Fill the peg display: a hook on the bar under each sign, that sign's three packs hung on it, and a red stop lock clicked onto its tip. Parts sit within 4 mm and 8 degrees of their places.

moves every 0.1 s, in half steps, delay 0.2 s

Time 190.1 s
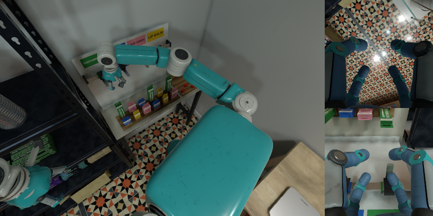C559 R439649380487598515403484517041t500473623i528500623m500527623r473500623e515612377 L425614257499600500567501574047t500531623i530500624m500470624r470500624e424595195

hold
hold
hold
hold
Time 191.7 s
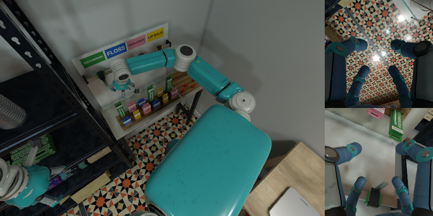C559 R446662380478594527405486471066t500460623i540500623m500539623r461500623e524617389 L425615257499600499567501575047t500531623i530500624m500470624r470500624e425595194

R527534496519468495500
R527534499519468495500e519500515
R527534499521468494500e516502513
R525532497521468494500e514504511
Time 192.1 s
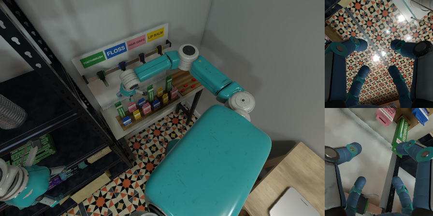C559 R451670379473590535415495448066t500460623i540500623m500539623r461500623e529620394 L425615257499600499567501575047t500531623i530500624m500470624r470500624e425595194

R523532498521470494500e512506510
R524532499520470491500e511506509
R524532499520472491500
R523532498522472492500
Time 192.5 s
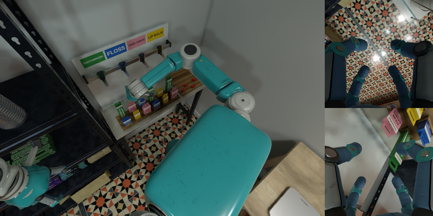C559 R456678379469585542430509429066t500460623i540500623m500539623r461500623e532621396 L425615257499600499567501575047t500531623i530500624m500470624r470500624e425596194

R523532498523472490500
R524532499523472490500
R524532499524472489500
R525532497523472488500
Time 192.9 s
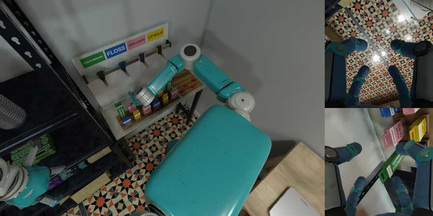C559 R462686380464579550450529418066t500460623i540500623m500539623r461500623e533623398 L425615257499600499567501575047t500531623i530500624m500470624r470500624e425596194

R527534496523474488500
R528536497524474489500
R528536497526474487500
R529536496524476486500
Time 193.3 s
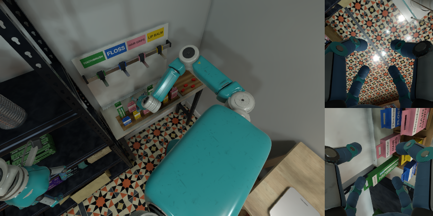C559 R467694379460572556471548417066t500460623i540500623m500539623r461500623e532624397 L425615257499600499567501575047t500531623i530500624m500470624r470500624e425596194

R529536496524476486500
R531538497527476486500
R529538496527478486500
R527536496527478486500
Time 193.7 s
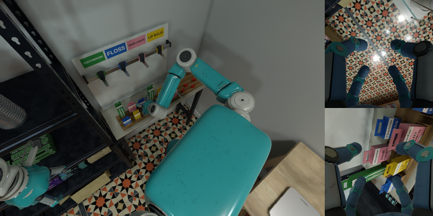C559 R472702379457566561489563423066t500460623i540500623m500539623r461500623e531627396 L425615257499600499567501575047t500531623i530500624m500470624r470500624e425596194

R524532499527478483500
R523530500527480483500
R517526501528480484500
R512522504527482483500
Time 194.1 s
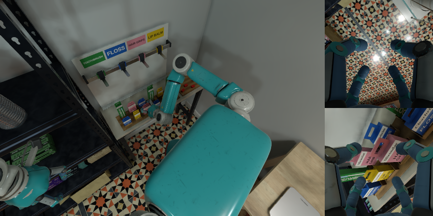C559 R478711379453558567512579440066t500460623i540500623m500539623r461500623e526632392 L425615257499600499567501575047t500531623i530500624m500470624r470500624e425596194

R506516505523484485500
R502510504520488488500e479504478
R500504503
R500498500504498498500
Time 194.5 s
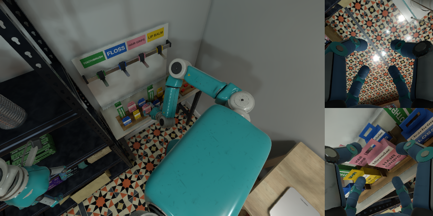C559 R480715380451552570526586455066t500460623i540500623m500539623r461500623e523634389 L425615257499600499567501575047t500531623i530500624m500470624r470500624e425596194

hold
hold
Rt500489500i502500500m500499500r498500500
Rt500484501
Rt500479499
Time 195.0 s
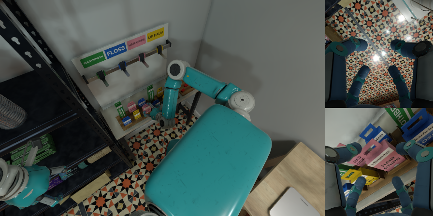C559 R480715380450550571529587459067t500460623i540500623m500539623r461500623e521634387 L425615258499600499567501575047t500531623i530500624m500470624r470500624e425595194

Rt500473495
Rt500472491
Rt500477491
Rt500484492
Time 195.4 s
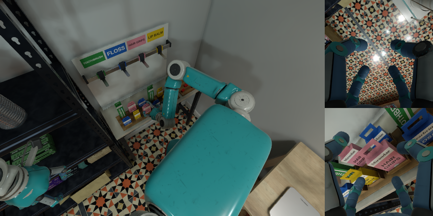C559 R480715380451550571529587459089t500437622i541500623m500539623r459500623e521634387 L425615257499600499567501575047t500531623i530500624m500470624r470500624e425595194

Rt500489494
Rt500490495
Rt500491494
Rt500491494
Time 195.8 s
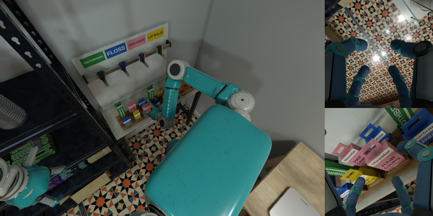C559 R480715380451550571529587459112t500413614i541500623m500539623r459500623e521634387 L425615257499600499567501575047t500531623i530500624m500470624r470500624e425595194

Rt500493494
hold
hold
hold
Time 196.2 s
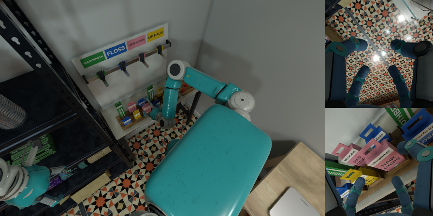C559 R480715380451550571529587459124t500402606i541500623m500539623r459500623e521634387 L425615257499600499567501575047t500531623i530500624m500470624r470500624e425595194

R503500500
hold
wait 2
R491506508t500496497
R481516518
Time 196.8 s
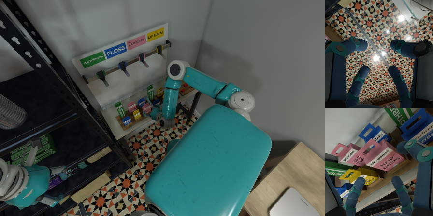C559 R480715380451550571529587459124t500401606i541500623m500539623r459500623e521634387 L425615257499600499567501575047t500531623i530500624m500470624r470500624e425595194

R480520522
R481518523
R484514520
R488510518
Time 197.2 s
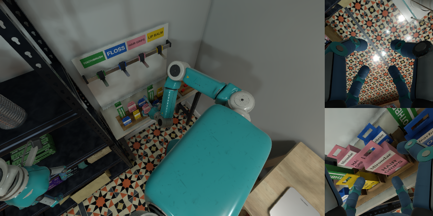C559 R477718383451550571529587459126t500398603i541500623m500539623r459500623e521636387 L425615258499600499567501575047t500531623i530500624m500470624r470500624e425595194

R494504511
hold
hold
hold
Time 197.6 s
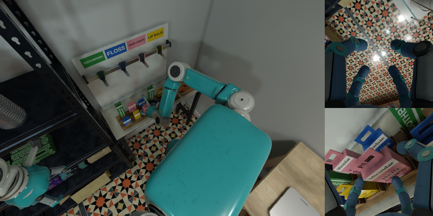C559 R474721387451550571529587459126t500398603i541500623m500539623r459500623e522637388 L425615257499600499567501575047t500531623i530500624m500470624r470500624e425595194

Ri489500500r511500500
hold
Ri490500500
hold
Ri493500500r507500500
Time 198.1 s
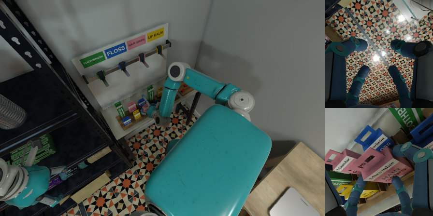C559 R474721387451550571529587459126t500398603i534500623m500539623r467500623e522637388 L425615257499600499567501575047t500531623i530500624m500470624r470500624e425595194

Ri490500499r510500499
Ri487500498r513500498
Ri485500496r515500496
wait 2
R501480498
R500458500
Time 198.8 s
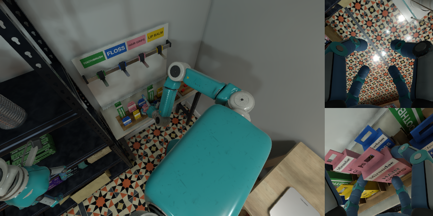C559 R474721387451550571529587459126t500398602i532500624m500539623r468500624e522637388 L425615257499600499567501575047t500531623i530500624m500470624r470500624e425595194

R499438504
R496428512
R487420528
R479414545e526420513
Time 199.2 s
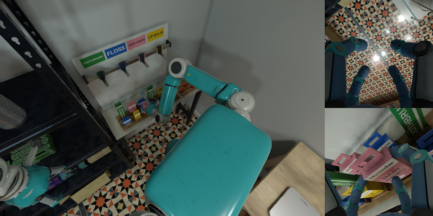C559 R474714387450550571529587459126t500398602i532500624m500539623r468500624e523631389 L425615257499600499567501575047t500531623i530500624m500470624r470500624e425595194

R473414553
R473416555502500501500
R476416558
R486420561502498501500
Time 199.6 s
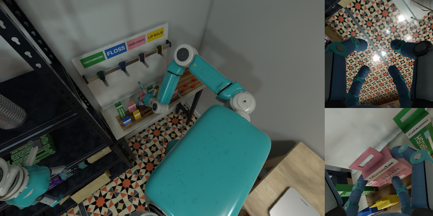C559 R469696396450550571529587459126t500398602i532500624m500539623r468500624e528614392 L425615257499600499567501575047t500531623i530500624m500470624r470500624e425596195

R512432561
R541446564
R560460559
R569472551
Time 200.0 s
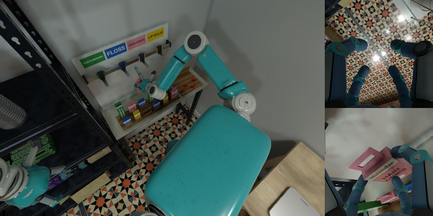C559 R467680409449549571528587460126t500398602i532500624m500539623r468500624e539602396 L425615257499600499567501575047t500531623i530500624m500470624r470500624e425596195

R559484535e574500529
R541490523e554510523
R521496512e527504511
R506496502
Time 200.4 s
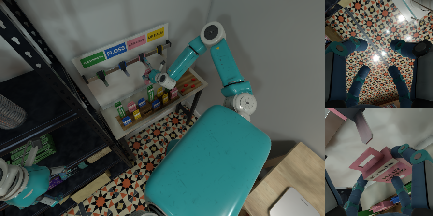C559 R480673420449549571528587460126t500398602i532500624m500539623r468500624e556598402 L425615257499600499567501575047t500531623i530500624m500470624r470500624e425596195

hold
hold
R492496509
R485494519502500501500
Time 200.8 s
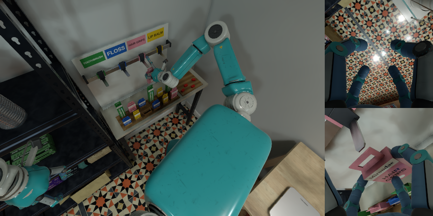C559 R482673422449549571528587461126t500398602i532500624m500539623r468500624e560599404 L425615257499600499567501575047t500531623i530500624m500470624r470500624e425595194

R481496523
R481496526
R479496532
R475496537
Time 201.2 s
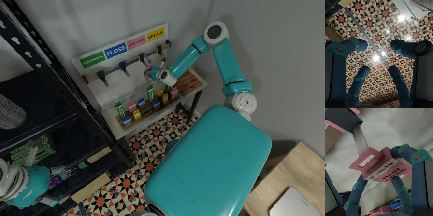C559 R480673426449548571528588461126t500398602i532500624m500539623r468500624e559599404 L425615257499600499567501575047t500531623i530500624m500470624r470500624e425595194

R473496540
R474496538
R479498529
R485500521
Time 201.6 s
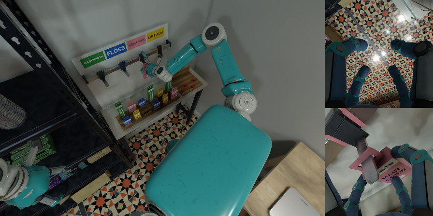C559 R474673434449548571528588461126t500398602i532500624m500539623r468500624e557601404 L425615257499600499567501575047t500531623i530500624m500470624r470500624e425595194

R493498512
hold
hold
hold
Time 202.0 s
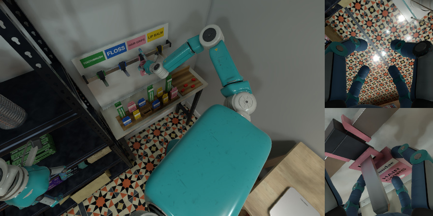C559 R471673439449548571528588461126t500398602i532500624m500539623r468500624e555602404 L425615258499600499567501575047t500531623i530500624m500470624r470500624e425595194

Ri511500500r489500500
hold
Ri512500500r488500500
Ri506500499r494500499
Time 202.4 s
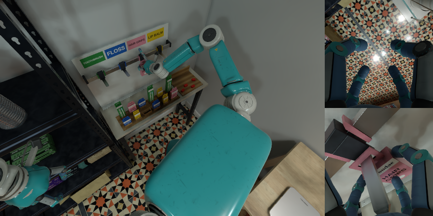C559 R471673439449548571528588461126t500398602i535500624m500539623r465500624e555602404 L425615258499600499567501575047t500531623i530500624m500470624r470500624e425595194

Ri500500499r500500499
Ri497500499r503500499
hold
hold
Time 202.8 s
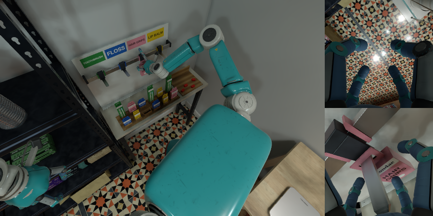C559 R471673439449548571528588461126t500398602i541500623m500539623r459500624e555602404 L425615258499600499567501575047t500531623i530500624m500470624r470500624e425595194

hold
R511496483t500502502
R523498465
R534506445t500501501e508492499
R540516432e503498500
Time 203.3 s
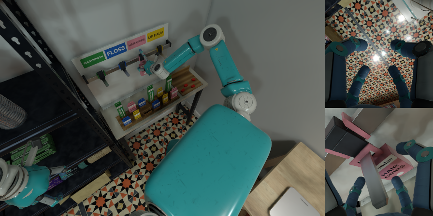C559 R472673437449548571528588461126t500399604i540500623m500539623r460500623e555602404 L425615258499600499567501575047t500531623i530500624m500470624r470500624e425595194

R542530423e496510502
R540540419e485522503
R536552421e472532503
R530560429e459546500
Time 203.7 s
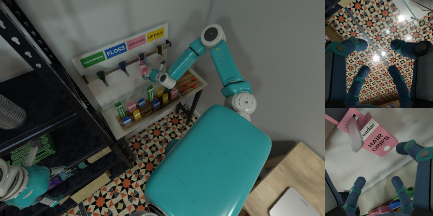C559 R480678422449548571528588461126t500400604i540500623m500539623r460500623e556602404 L425615257499600499567501575047t500531623i530500624m500470624r470500624e425595194

R522568438e456556500
R513568452497502500500e457562496
R503554474496502499500e468548495
R497536495497502497500
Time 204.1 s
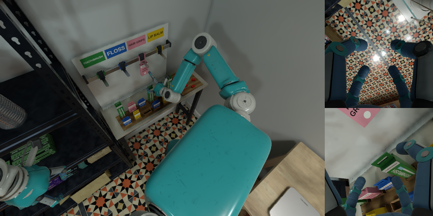C559 R486694406449548571528587460126t500400604i540500623m500539623r460500623e546615404 L425615257499600499567501575047t500531623i530500624m500470624r470500624e425596195

R497518500
hold
hold
hold
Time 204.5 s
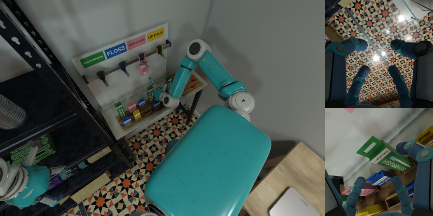C559 R485700405450550571528587459126t500400604i540500623m500539623r460500623e544619403 L425615258499600499567501575047t500531623i530500624m500470624r470500624e425596195

R493504512t500498498
R485512521
R483516525
R483516525
R485514521
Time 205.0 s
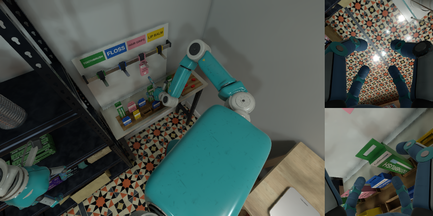C559 R484701408450550571528587459126t500398602i540500623m500539623r460500623e544620404 L425615257499600499567501575047t500531623i530500624m500470624r470500624e425596194

R489510517t500501501
R495504509
hold
Rt500499500
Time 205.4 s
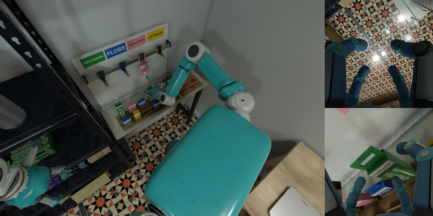C559 R480705413450550571528587459126t500398602i540500623m500539623r460500623e543622404 L425615257499600499567501575047t500531623i530500624m500470624r470500624e425596194

hold
Ri491500500r509500500
Rt500501501i490500501r510500501
Rt500503502i490500501r510500501
Ri490500500r510500500
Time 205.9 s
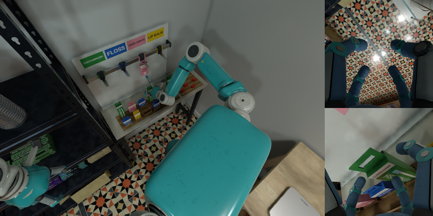C559 R480705413450550571528587459126t500399603i539500623m500539623r461500623e543622404 L425615257499600499567501575047t500531623i530500624m500470624r470500624e425596195

Ri491500499r509500499
hold
hold
Ri496500499r504500499
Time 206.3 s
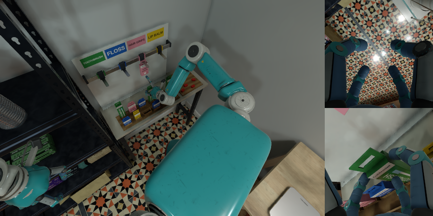C559 R480705413450550571528587459124t500402605i526500624m500539623r474500624e543622404 L425615257499600499567501575047t500531623i530500624m500470624r470500624e425596195

Ri494500498r506500498
Ri492500498r508500497
Ri491500497r510500497
Ri490500497r511500496
Ri489500496r512500496
R500494500
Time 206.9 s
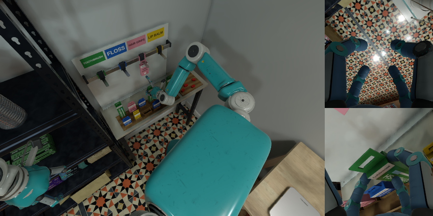C559 R480705413450550571528587459124t500402605i525500624m500539623r476500623e543622404 L425615258499600499567501575047t500531623i530500624m500470624r470500624e425596195

R500476500
R500454500
R493434502
R481424505e505442491
R451424504e487446481
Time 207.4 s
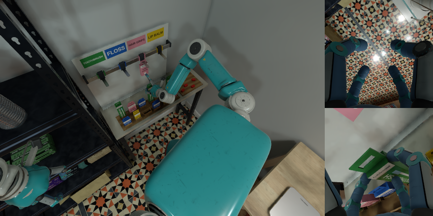C559 R480699413450550571528587459124t500402605i525500624m500539623r476500623e545619404 L425615258499600499567501575047t500531623i530500624m500470624r470500624e425596195

R423432497501500498500
R412448475
R410460455
R411470438502500501500
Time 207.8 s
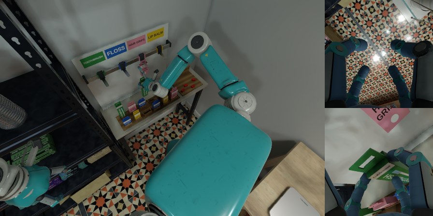C559 R465683412451550571529587459124t500402605i525500624m500539623r476500623e539607398 L425615258499600499567501575047t500531623i530500624m500470624r470500624e425595194

R413474432
R412478434502498501500
R411480438502498504500e434516439
R414480441e439514435
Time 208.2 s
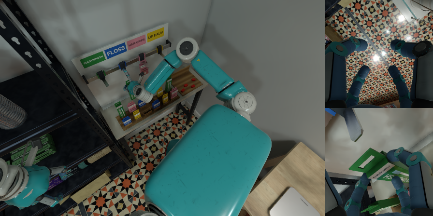C559 R445677398450549571528587460124t500402605i525500624m500539623r476500623e524609387 L425615257499600499567501575047t500531623i530500624m500470624r470500624e425595194

R421480441
R439484451500500500500
R461490466
R483492483
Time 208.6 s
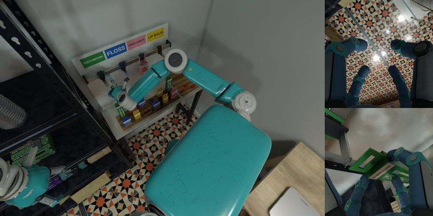C559 R429674387449549571527587460124t500402605i525500624m500539623r476500623e515611377 L425615257499600499567501575047t500531623i530500624m500470624r470500624e425595194

hold
R500496500
hold
hold
